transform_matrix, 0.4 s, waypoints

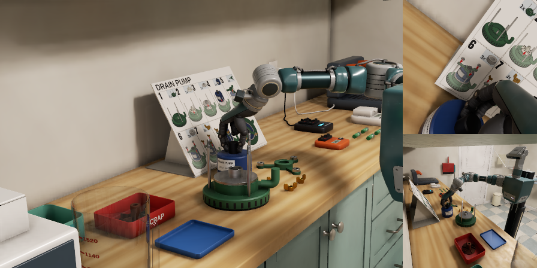R 647 -157 88, -1 0 -100, 100 0 -1, 21, tips 15 29 124, 25 65 125, 5 65 124, -10 43 56, -22 42 51. Camera -275 1090 523, 62 -74 -25, -77 -63 -3
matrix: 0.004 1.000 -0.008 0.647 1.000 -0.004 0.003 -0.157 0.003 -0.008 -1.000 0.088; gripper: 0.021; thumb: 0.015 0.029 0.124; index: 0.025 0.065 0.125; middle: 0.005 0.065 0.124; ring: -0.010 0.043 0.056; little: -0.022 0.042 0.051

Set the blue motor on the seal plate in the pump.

matrix: 0.003 1.000 -0.001 0.622 1.000 -0.003 0.005 -0.125 0.005 -0.001 -1.000 0.235; gripper: 0.006; thumb: 0.018 0.061 0.110; index: 0.022 0.049 0.120; middle: 0.005 0.052 0.118
